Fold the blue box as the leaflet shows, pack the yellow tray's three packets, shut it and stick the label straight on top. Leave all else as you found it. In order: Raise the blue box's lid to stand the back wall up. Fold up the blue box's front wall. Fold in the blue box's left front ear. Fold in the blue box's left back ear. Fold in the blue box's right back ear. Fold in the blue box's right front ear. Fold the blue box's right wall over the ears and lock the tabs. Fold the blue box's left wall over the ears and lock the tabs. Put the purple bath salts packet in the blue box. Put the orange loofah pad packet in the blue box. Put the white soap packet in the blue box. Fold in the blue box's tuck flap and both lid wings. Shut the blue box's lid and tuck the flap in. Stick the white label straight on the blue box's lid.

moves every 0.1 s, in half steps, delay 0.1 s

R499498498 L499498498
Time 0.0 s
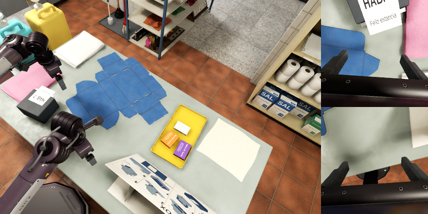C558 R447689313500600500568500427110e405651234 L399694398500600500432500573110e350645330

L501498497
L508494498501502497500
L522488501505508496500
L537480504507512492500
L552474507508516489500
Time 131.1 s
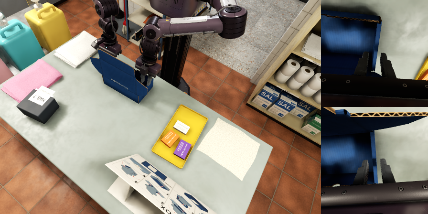C558 R454699434493599488414500552024e421610502 L501699406493599488586500448024e575606406

R498498510500496500500 L501498515 B504510490
R499498507 L502498513500498500500 B503508492
R501498506498498501500 L502498510 B502506495
hold
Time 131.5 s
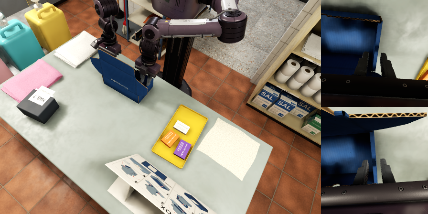C558 R454699434493599489415500552024e423610503 L501699406493599488586500448024e574606401

hold
hold
R499500503
hold
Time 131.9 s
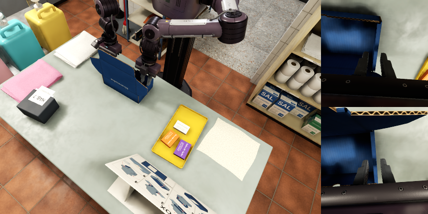C558 R454699434493599488415500552024e423610503 L501699406493599488585500448024e574606400

hold
hold
R495486509501460502500 L524498491501538497500
R488472517501420506500e494460529 L546496480501576493500
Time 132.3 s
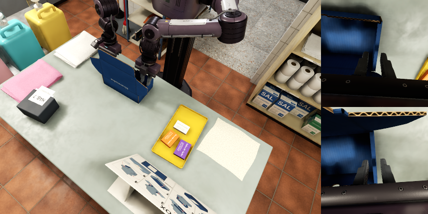C558 R454699434493599488415500552024e423610503 L501699406493599488585500448024e574606400

R488466521501406506500e497448532 L554496479501588493500
R488466521501406506500 L556496478502590490503
R486470522501406506500 L556498469502592490500e542482505
R483470521502406508500 L556500458503588492510
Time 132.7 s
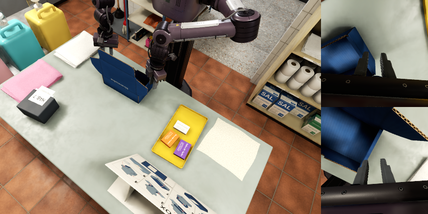C558 R451693438498599485401496488024e421602511 L512698401493600494538497408024e585604400

R483470519502406508500 L559502441501578493500
R484470518501406506500e503476521 L561506423501566493522
R483470515501404506500e504474518 L552508409500544496500
R478472510499404507500e503478516 L543510400499524498512
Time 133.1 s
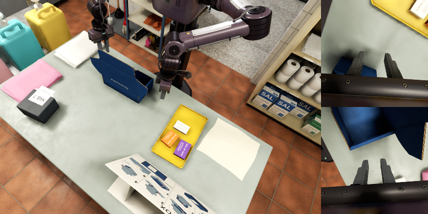C558 R447686442503599486433492426024e420597519 L524699388497600499480499402047e594602402

R474474506496406506500e503482512 L538510398499516498500e493518494
R472474502494406505500e505482511 L537512401499514498512
R471474500492406506500e506482508 L539512400499512498500
R471476500490406507500e507482506 L539510400499512498513e463528491
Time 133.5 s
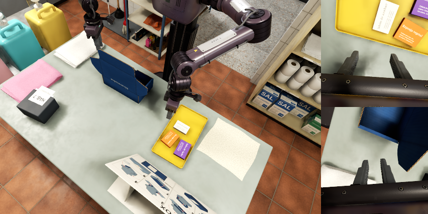C558 R441680443508599488500488401024e421593523 L533702365498600500465499406071e594604401

R471476500490406507500 L537510401499512498500
R471476500489408505500e502498499 L539514404499512498512
R477478498489416505500e500502496 L533510411497510499500
R481484498491428504500e504494489 L530508424499508498500
